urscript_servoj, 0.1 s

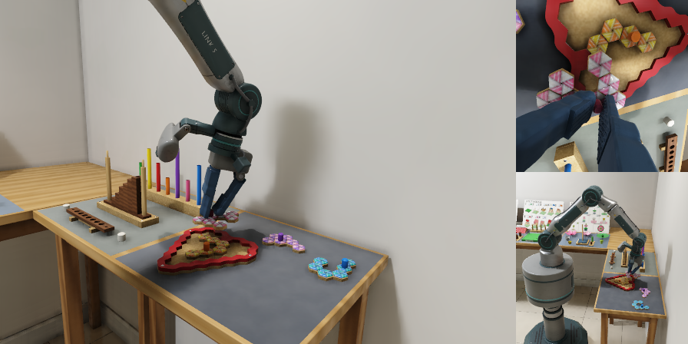R joints 19 39 97 11 54 -72, 550 -137 65, -10 20 -97, -71 67 22, 10. Torso joints 135. Camera -40 -505 307, 90 39 -21, 40 -91 5
servoj([0.3323, 0.6805, 1.6981, 0.1989, 0.9376, -1.2635])
rq_move(227)
set_torso([0.135])

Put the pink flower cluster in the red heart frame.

servoj([0.3285, 0.6148, 1.8285, 0.0899, 0.9246, -1.5715])
rq_move(255)
